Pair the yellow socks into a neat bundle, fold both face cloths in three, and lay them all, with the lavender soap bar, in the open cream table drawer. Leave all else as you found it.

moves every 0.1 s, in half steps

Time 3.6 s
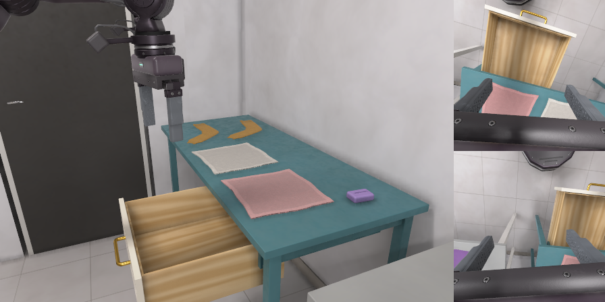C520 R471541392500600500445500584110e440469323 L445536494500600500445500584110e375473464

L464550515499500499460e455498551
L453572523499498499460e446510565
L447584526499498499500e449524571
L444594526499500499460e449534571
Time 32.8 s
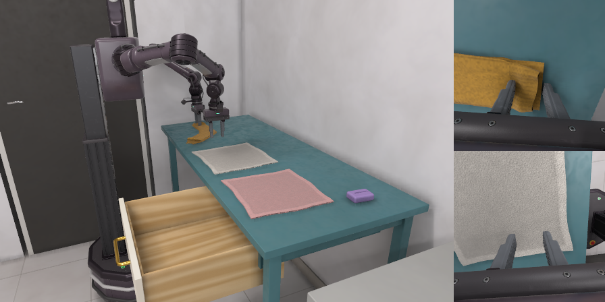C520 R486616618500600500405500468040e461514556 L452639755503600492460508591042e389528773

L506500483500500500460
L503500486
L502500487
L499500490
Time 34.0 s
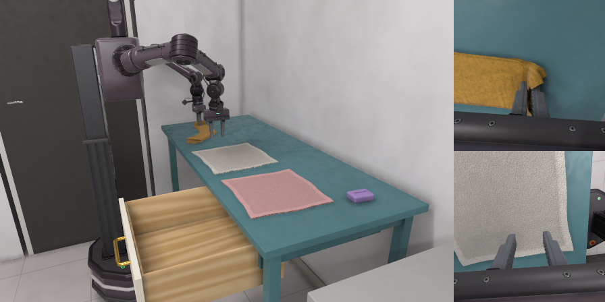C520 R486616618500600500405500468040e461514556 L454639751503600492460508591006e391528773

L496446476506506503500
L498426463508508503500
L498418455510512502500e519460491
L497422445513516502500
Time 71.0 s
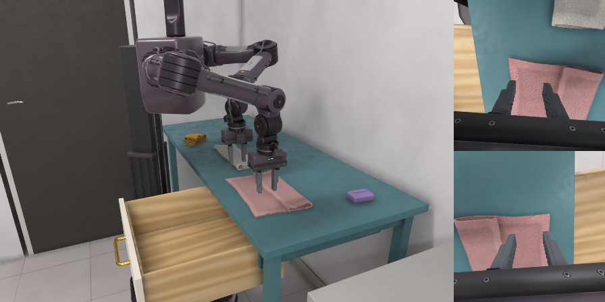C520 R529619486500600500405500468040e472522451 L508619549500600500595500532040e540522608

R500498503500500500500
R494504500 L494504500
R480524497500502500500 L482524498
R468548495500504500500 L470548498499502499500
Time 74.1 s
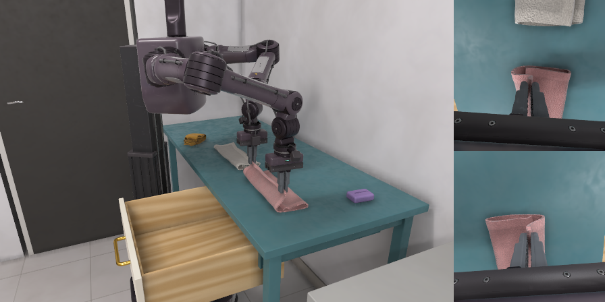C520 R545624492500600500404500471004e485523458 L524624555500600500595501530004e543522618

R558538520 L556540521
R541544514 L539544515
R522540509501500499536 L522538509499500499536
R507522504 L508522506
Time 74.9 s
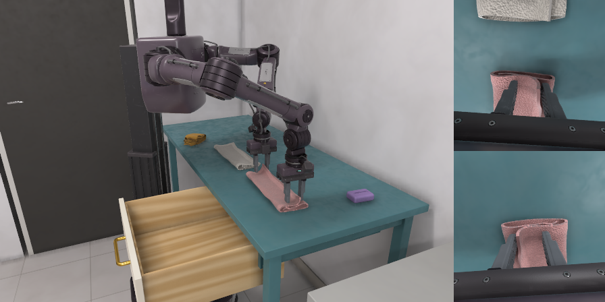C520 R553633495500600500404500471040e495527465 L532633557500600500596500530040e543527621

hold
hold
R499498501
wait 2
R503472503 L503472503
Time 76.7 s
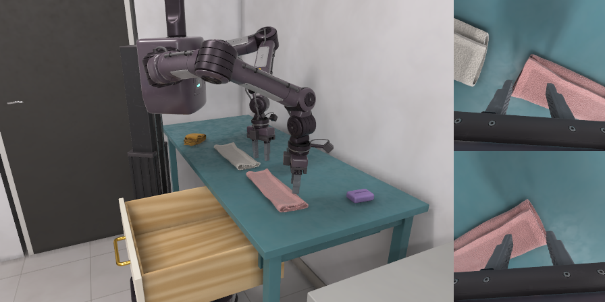C520 R553621493497600509489509401050e492517463 L532621559503600491565491424050e542510625

R490508496506438494500 L493508501496564493500e497488497
R493506498504452496500 L494506503496550493500
R496502501503466497500 L496502504497532494500
R497500503501482499500 L497500503500516497500
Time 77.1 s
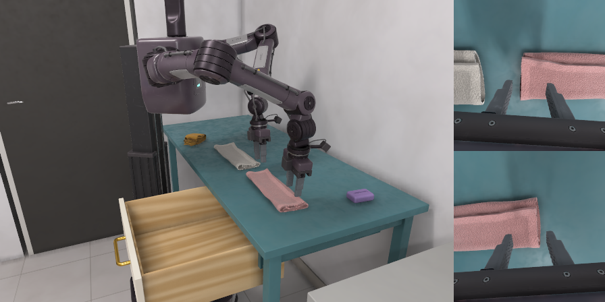C520 R551623492496599512528513405050e492517463 L531623559504599487530487405050e541507625

hold
R499498501
hold
R499502501 L497502503
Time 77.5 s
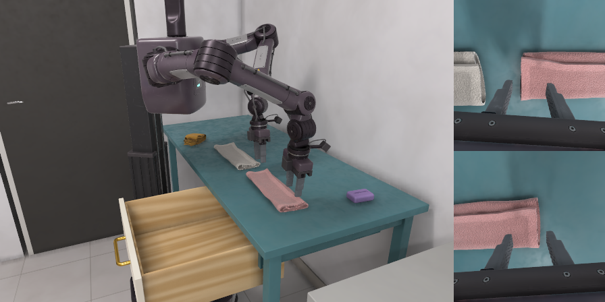C520 R551623492496599513529513405050e492517463 L531623559504599488529487405050e541507624

R499520501e506524500 L499522501
R497542500e510542504 L500544497
R496554498 L502554496
R497552500 L500552497e509556497
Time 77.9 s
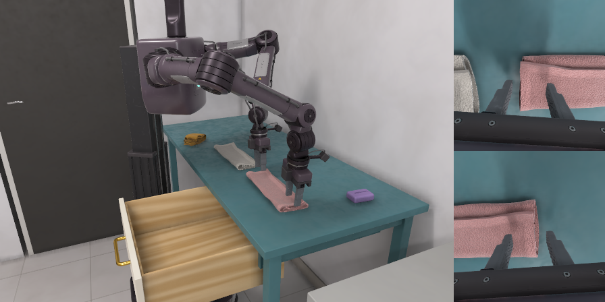C520 R551631492496599512529513405050e493523463 L531631558504599488529487405050e542513621

R499544501 L497544500e508554506
R498534504499500499460 L499534501499500499460e503536494
R494516511500500500460 L502516493499500499460
R492500518500500500460 L503502483500500500460
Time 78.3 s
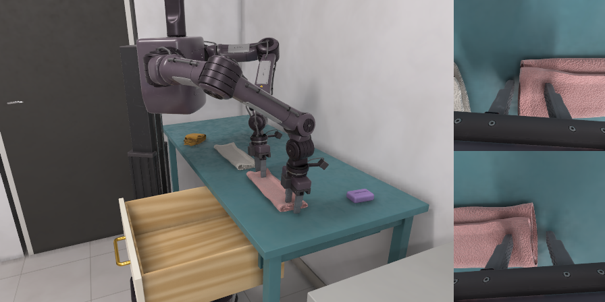C520 R551638493496599513529513405050e495527464 L532638556505599487529486405038e543521621

R490500521 L505502482501500501460
R492498521 L503500486501500501490
R494498514500502500460 L500500494500500500491
L500502500500500500494
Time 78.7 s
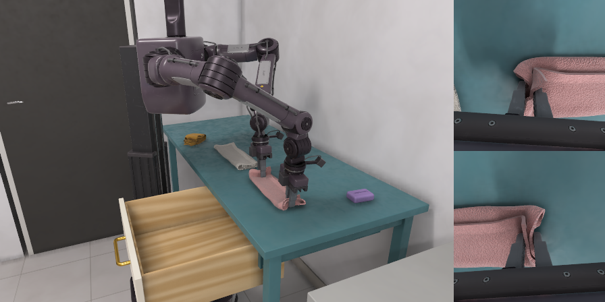C520 R550638496496599513528514405009e495527464 L532638553504599487529486405011e543521619

R497502500 L500504500500500500494
L499504501500500500494
L499502501501500501493
L498502504501500501494
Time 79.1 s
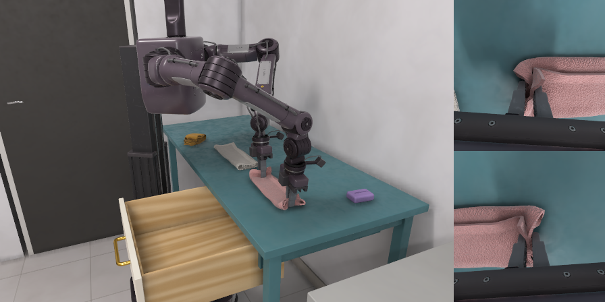C520 R550638496496599513528514405008e495527464 L533638553504599487529486405011e543521618

L498502504500500500494
L498504504500500500495
hold
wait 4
R496476501497498500500 L494478503503500500500
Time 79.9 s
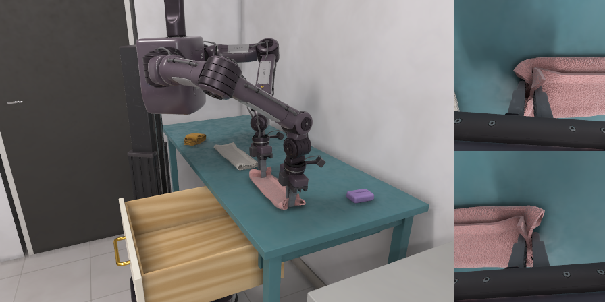C520 R550638496496599513528514405008e495527464 L533638553504599486529486405011e543522619

R494450500 L490450504503498500500
R491430503499494499500 L482430501503494500500
R486422505500490500500 L469424499500492500500e493454501
R479436507497486500500 L449438496501486501500e492464488
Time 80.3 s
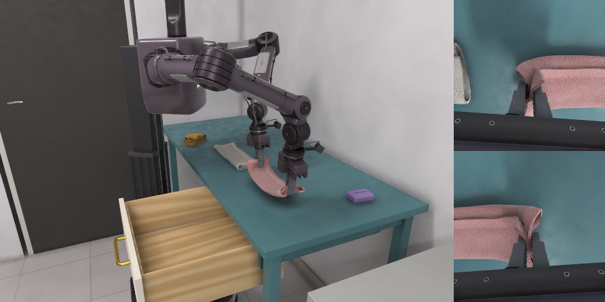C520 R548624496496599512533512406008e490520461 L529624552504599488533487406010e542513620

R472458508496480498500 L431458491504478502500e494488473
R467478509496474498500 L422478488504476502500e491504456
R467490509496474498500 L421490487504476502500
R471496511497478500500 L434496489503478503500
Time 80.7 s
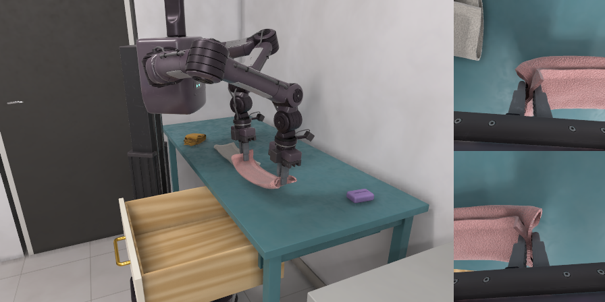C520 R542618498496600508549509413007e487516459 L513618550505600492549490413010e540512611

R480496508497484500500 L452498493503484503500
R490498507 L475500499501492501500
hold
R498500504500498500500
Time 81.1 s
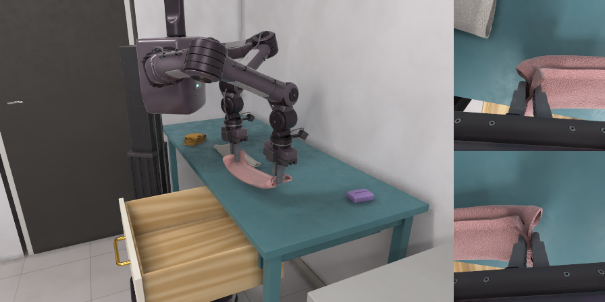C520 R539618499495600506554508417007e487515459 L506618548504600493555492417010e539514607

R499498501
hold
hold
hold
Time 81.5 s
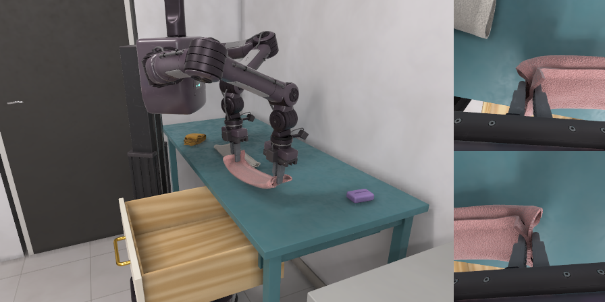C520 R539618499495600507555508417007e486515459 L506618548504600493555492417010e539514607

hold
B498498499
B492493496
B483487492
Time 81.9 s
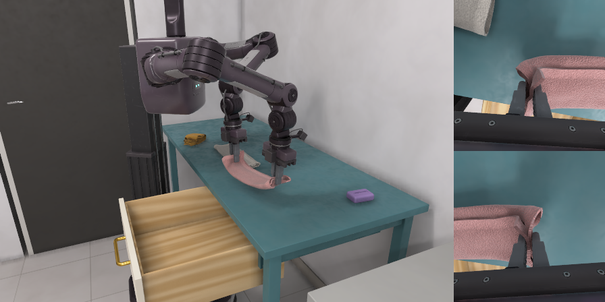C520 R537618497495600506554508416007e484515458 L505618547504600493554492417010e537514606

B473480488
B465474485
B459469482
B454466480
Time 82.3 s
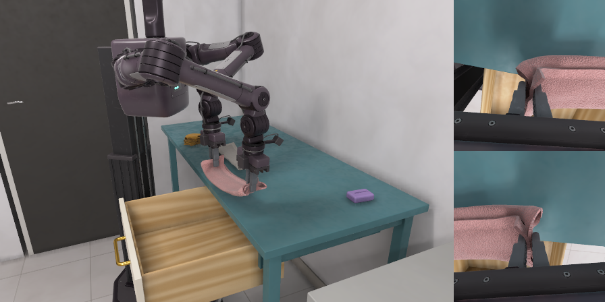C520 R513618484496600507550508414007e461515448 L483618535504600493550492414010e522514593

B451464478
B449463478
B449462478
R498498504499500499500 B451464478
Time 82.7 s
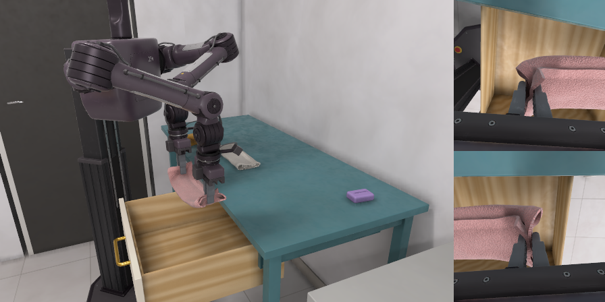C520 R480618467496600507544508411007e427515436 L454618521504600493544492411010e497514577

B454466479
B459470482
B466474485
B473480488
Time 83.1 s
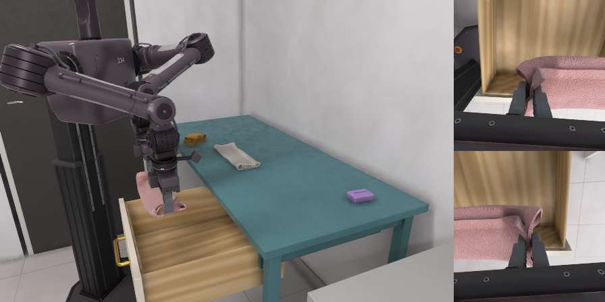C520 R456618457497600507540508409007e398515428 L433618512503600493540492409010e476514564

B481486491
B490493495
hold
hold
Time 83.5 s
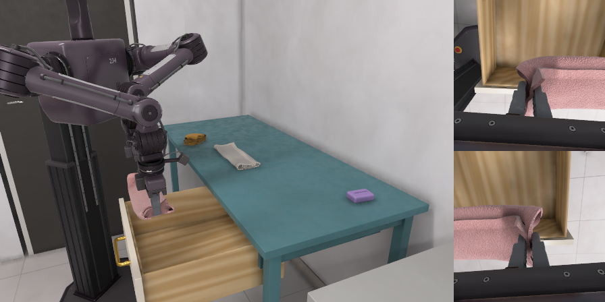C520 R449618454497600507538508408007e389515426 L426618509503600493538492408010e469514561

hold
R496498501500502500500
hold
L493498501
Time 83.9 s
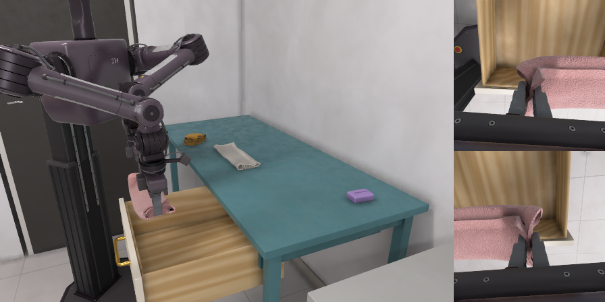C520 R449618454497600507538508408007e389515425 L426618509503600493538492408010e469514561

hold
hold
hold
hold
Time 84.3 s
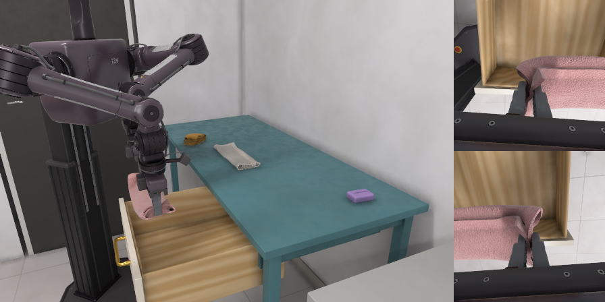C520 R449618455497600507538508408007e389515425 L426618509503600492538492408010e469514561

hold
R497524506 L497524506
R497550508 L498552510
R498570510500502500500 L500570511500502500500
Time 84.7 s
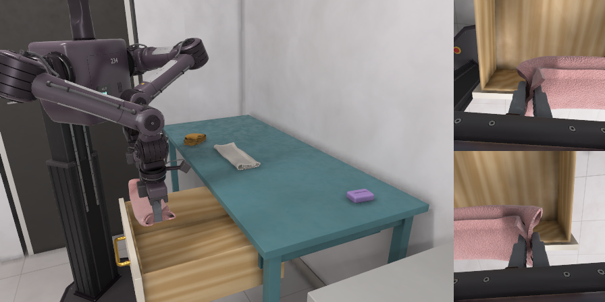C520 R448626455497600507538508408007e391518426 L426626510503600493538492408010e469518560

R498580510 L501580513
R497586508499502499500 L500586511
R497588508 L498588510e492554488
R498590507 L498590507497502500500e492568497
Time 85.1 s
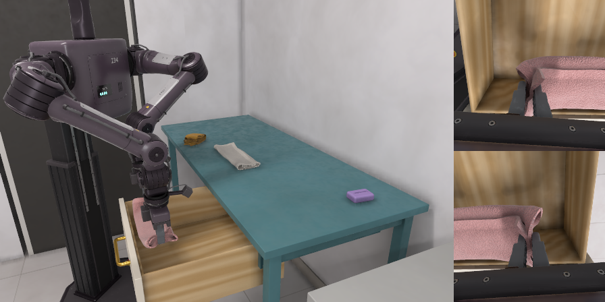C520 R448646457497600507537508407007e397528428 L426646512503600493537492408010e468530557

R500594503 L500594503e493588510
R499596501e521572522 L500596503e490602521
R500594503 L500594503500500500500e484600526
R499584501 L498586504e480584522
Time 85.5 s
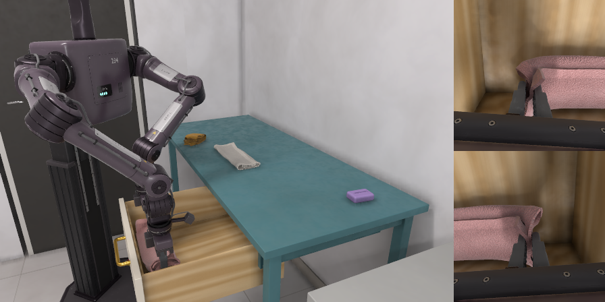C520 R448668457497600507537508407007e402542433 L426668512503600493537492407010e465551561

R499570501 L498572504e478570521
R499556501 L499558501e480552514
R499548501 L500548503e481540509
R499542501 L499542501e481538512
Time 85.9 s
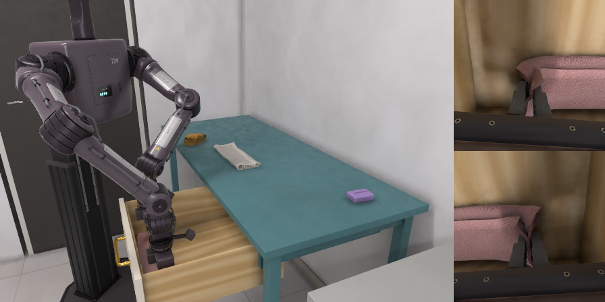C520 R448681457497600507537508407007e405551439 L426681512503600493537492407010e461564564

R499534501500500500532 L500536503500500500530
R499518501 L500520503
R500504503
hold
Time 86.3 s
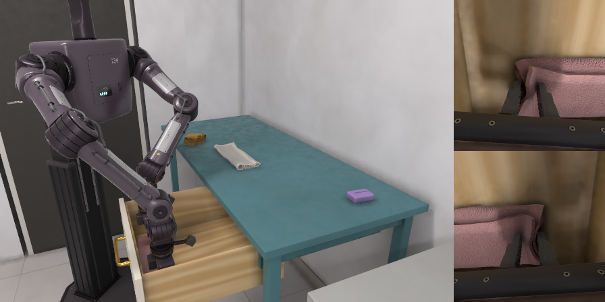C520 R448685457497600508537508408030e406555441 L426685512503600493537492407031e458567565

L500498500
hold
hold
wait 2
R502476496 L497478508
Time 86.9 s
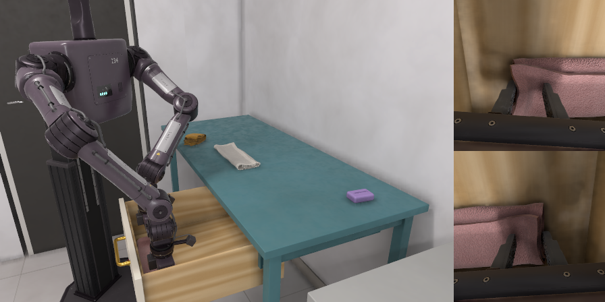C520 R448685457497600507537508407039e406555441 L426684512503600493537492407040e458567565

R503454492 L494456514
R504444490 L495444513
R500438492 L494438511
R502420496 L497422508
